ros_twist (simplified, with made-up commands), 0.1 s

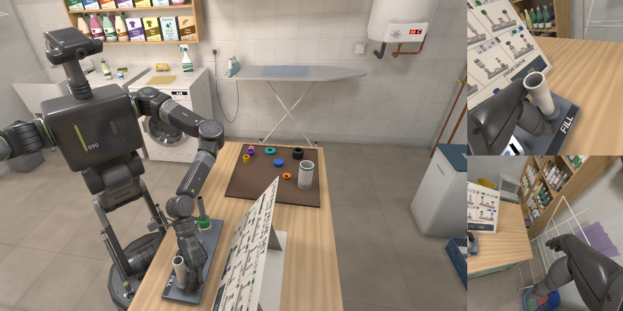R 544 -271 1318, 0 0 -100, 100 0 0, 96, tips 15 -12 123, 21 106 124, 4 106 125, -13 107 122, -28 104 102. L 596 22 889, 4 -39 -92, -99 -13 1, 59, tips 15 -9 125, 24 -83 125, 7 -84 125, -10 -40 66, -22 -40 58. Base. Camera 1071 -82 1654, -68 46 -57, 59 80 -6

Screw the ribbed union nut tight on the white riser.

right_twist: {linear: {x: 0.000, y: 0.000, z: 0.000}, angular: {x: 0.00, y: 0.00, z: 0.00}}
right_gripper: {position: 0.096}
right_thumb: {thumb_x: 0.000, thumb_y: 0.000, thumb_z: 0.000}
right_index: {index_x: 0.000, index_y: 0.000, index_z: 0.000}
right_middle: {middle_x: 0.000, middle_y: 0.000, middle_z: 0.000}
right_ring: {ring_x: 0.000, ring_y: 0.000, ring_z: 0.000}
right_little: {little_x: 0.000, little_y: 0.000, little_z: 0.000}
left_twist: {linear: {x: -0.006, y: 0.006, z: 0.000}, angular: {x: -0.03, y: 0.01, z: 2.03}}
left_gripper: {position: 0.059}
left_thumb: {thumb_x: 0.000, thumb_y: 0.000, thumb_z: 0.000}
left_index: {index_x: 0.000, index_y: 0.000, index_z: 0.000}
left_middle: {middle_x: 0.000, middle_y: 0.000, middle_z: 0.000}
left_ring: {ring_x: 0.000, ring_y: 0.000, ring_z: 0.000}
left_little: {little_x: 0.008, little_y: 0.010, little_z: 0.011}
cmd_vel: {linear: {x: 0.000, y: 0.000}, angular: {z: 0.00}}
